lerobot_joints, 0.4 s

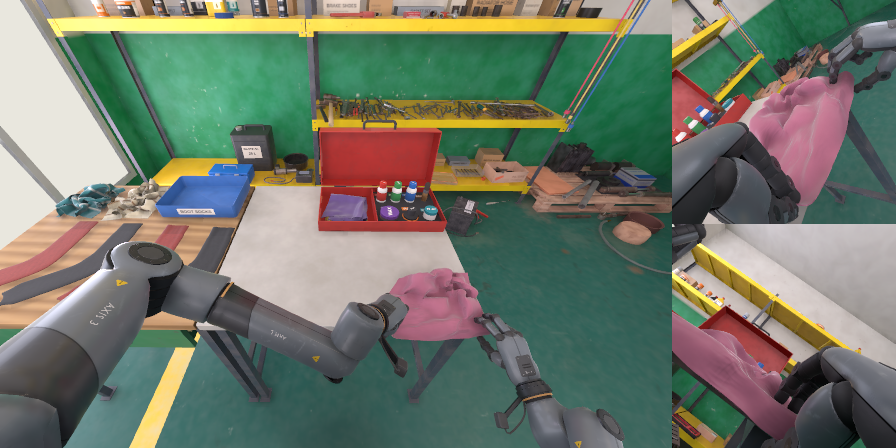R joints -29 11 24 100 130 -41 -111, 436 -384 811, 82 12 -56, 55 8 83, 36, tips 17 21 124, 26 73 124, 6 73 125, -13 41 67. L joints 68 30 -104 111 7 -53 91, 424 -136 856, 10 -9 -99, -75 65 -14, 0, tips 15 -37 122, 23 -45 123, 6 -44 123, -14 -43 57. Torso joints 699. Base. Head 0 42. Camera 133 1 1461, 74 0 -67, 0 -100 0
{"right_j1.pos": -29.0, "right_j2.pos": 10.5, "right_j3.pos": 23.6, "right_j4.pos": 99.5, "right_j5.pos": 130.2, "right_j6.pos": -40.9, "right_j7.pos": -111.3, "right_grip.pos": 37, "right_thumb_x.pos": 17.1, "right_thumb_y.pos": 20.7, "right_thumb_z.pos": 123.6, "right_index_x.pos": 25.9, "right_index_y.pos": 72.6, "right_index_z.pos": 124.5, "right_middle_x.pos": 5.6, "right_middle_y.pos": 73.2, "right_middle_z.pos": 124.5, "right_ring_x.pos": -13.1, "right_ring_y.pos": 40.7, "right_ring_z.pos": 66.6, "left_j1.pos": 67.8, "left_j2.pos": 30.0, "left_j3.pos": -104.3, "left_j4.pos": 110.6, "left_j5.pos": 6.9, "left_j6.pos": -53.4, "left_j7.pos": 91.1, "left_grip.pos": 0, "left_thumb_x.pos": 15.4, "left_thumb_y.pos": -36.8, "left_thumb_z.pos": 122.2, "left_index_x.pos": 23.3, "left_index_y.pos": -45.0, "left_index_z.pos": 123.0, "left_middle_x.pos": 5.6, "left_middle_y.pos": -43.5, "left_middle_z.pos": 122.7, "left_ring_x.pos": -13.6, "left_ring_y.pos": -43.2, "left_ring_z.pos": 56.7, "t1.pos": 699.2, "forward.pos": 0.0, "left.pos": 0.0, "turn_left.pos": 0.0, "pan.pos": 0.1, "tilt.pos": 42.1}

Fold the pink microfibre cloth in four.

{"right_j1.pos": -28.9, "right_j2.pos": 10.6, "right_j3.pos": 23.6, "right_j4.pos": 99.4, "right_j5.pos": 130.1, "right_j6.pos": -40.8, "right_j7.pos": -111.3, "right_grip.pos": 35, "right_thumb_x.pos": 17.2, "right_thumb_y.pos": 20.5, "right_thumb_z.pos": 123.6, "right_index_x.pos": 25.9, "right_index_y.pos": 71.6, "right_index_z.pos": 125.0, "right_middle_x.pos": 5.6, "right_middle_y.pos": 70.6, "right_middle_z.pos": 123.9, "right_ring_x.pos": -13.1, "right_ring_y.pos": 40.9, "right_ring_z.pos": 66.7, "left_j1.pos": 67.8, "left_j2.pos": 31.4, "left_j3.pos": -105.1, "left_j4.pos": 112.3, "left_j5.pos": 6.3, "left_j6.pos": -53.5, "left_j7.pos": 91.6, "left_grip.pos": 0, "left_thumb_x.pos": 20.6, "left_thumb_y.pos": -66.4, "left_thumb_z.pos": 107.7, "left_index_x.pos": 22.3, "left_index_y.pos": -30.0, "left_index_z.pos": 115.2, "left_middle_x.pos": 5.6, "left_middle_y.pos": -31.1, "left_middle_z.pos": 114.4, "left_ring_x.pos": -13.5, "left_ring_y.pos": -43.3, "left_ring_z.pos": 56.8, "t1.pos": 698.8, "forward.pos": 0.0, "left.pos": 0.0, "turn_left.pos": 0.0, "pan.pos": 0.0, "tilt.pos": 42.0}
